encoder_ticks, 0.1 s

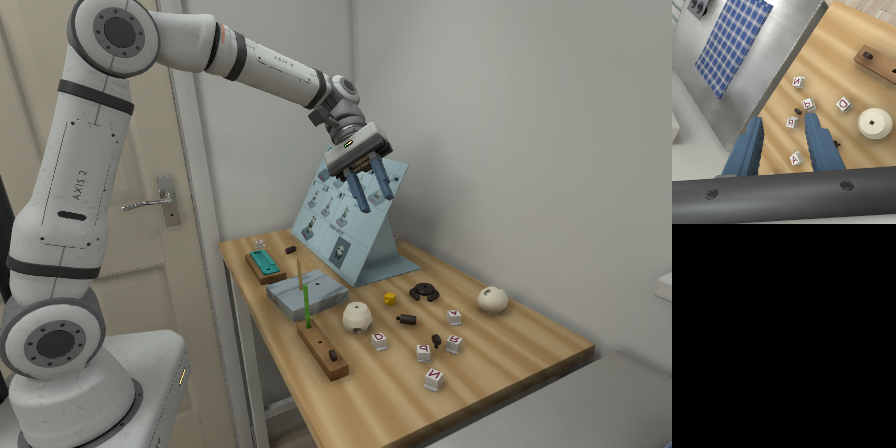R joints -29 17 94 -43 85 -16, 547 98 251, 17 -68 -71, -77 36 -53, 36. Torso joints 427. Camera 408 -517 430, 11 94 -33, 99 -13 -5
1717,2245,3115,1560,3018,1866,36,427

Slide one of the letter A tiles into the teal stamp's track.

1771,2310,3025,1661,3077,1938,36,427
